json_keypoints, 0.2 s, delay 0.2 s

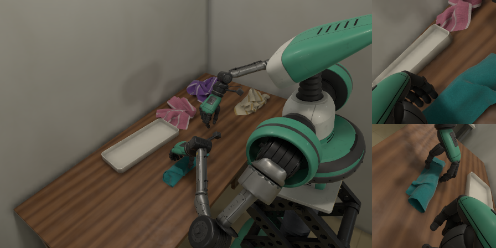R 455 -111 861, 0 -1 -100, 17 99 -1, 13, tips 15 27 124, 15 66 125, 7 44 74, -10 40 66, -21 39 60. L 454 112 812, 9 -2 -100, -95 29 -9, 51, tips 14 -14 124, 21 -79 125, 4 -80 126, -13 -80 122, -28 -82 109. Base. Camera -70 814 1708, 46 -63 -62, -83 -56 -4
{"right": {"points": [455.3, -110.1, 981.2, 452.3, -127.0, 861.3, 458.0, -94.5, 861.1], "thumb": [15.3, 27.0, 124.4], "index": [15.1, 66.4, 125.3], "middle": [6.6, 43.7, 74.5], "ring": [-9.9, 40.3, 65.7], "little": [-21.4, 39.4, 59.6]}, "left": {"points": [443.8, 114.3, 931.3, 420.7, 122.4, 808.6, 488.1, 101.7, 815.0], "thumb": [14.4, -13.6, 124.2], "index": [20.8, -79.4, 125.3], "middle": [3.8, -79.5, 125.5], "ring": [-12.7, -80.1, 122.0], "little": [-27.6, -81.9, 109.1]}, "base": [0.0, 0.0, 0.000]}

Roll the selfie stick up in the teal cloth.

{"right": {"thumb": [15.3, 26.5, 124.1], "index": [15.4, 67.0, 125.5], "middle": [6.5, 43.9, 74.6], "ring": [-10.0, 40.3, 65.3], "little": [-21.2, 39.3, 59.8]}, "left": {"points": [442.7, 116.8, 958.4, 419.6, 125.3, 835.7, 486.9, 103.3, 842.0], "thumb": [14.3, -12.9, 124.1], "index": [20.8, -79.8, 125.2], "middle": [4.2, -79.9, 125.5], "ring": [-12.8, -80.3, 122.0], "little": [-27.2, -81.5, 108.9]}, "base": [-0.1, 0.0, 0.000]}
